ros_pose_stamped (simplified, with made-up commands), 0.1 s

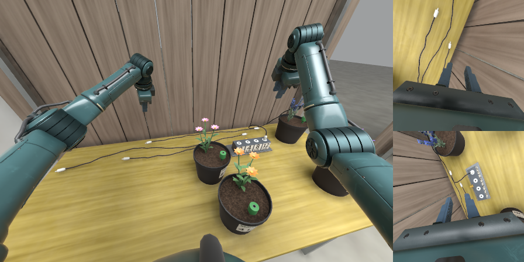R 683 -283 366, 47 -15 -87, -88 -6 -47, 30. L 668 304 286, 33 32 -89, 79 42 45, 30. Base. Camera 117 7 547, 82 7 -57, 9 -100 0
right_pose: {position: {x: 0.6830, y: -0.2830, z: 0.3660}, orientation: {x: -0.692, y: 0.675, z: -0.229, w: 0.115}}
right_gripper: {position: 0.0296}
left_pose: {position: {x: 0.6678, y: 0.3043, z: 0.2863}, orientation: {x: 0.486, y: 0.841, z: 0.228, w: 0.068}}
left_gripper: {position: 0.0298}
base: {forward: 0.0000, left: 0.0000, turn_left: 0.000}

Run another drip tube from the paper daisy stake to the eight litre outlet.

right_pose: {position: {x: 0.6797, y: -0.2865, z: 0.3640}, orientation: {x: -0.735, y: 0.627, z: -0.248, w: 0.065}}
left_pose: {position: {x: 0.6547, y: 0.3246, z: 0.2494}, orientation: {x: 0.523, y: 0.820, z: 0.232, w: 0.018}}
base: {forward: 0.0000, left: 0.0002, turn_left: 0.000}
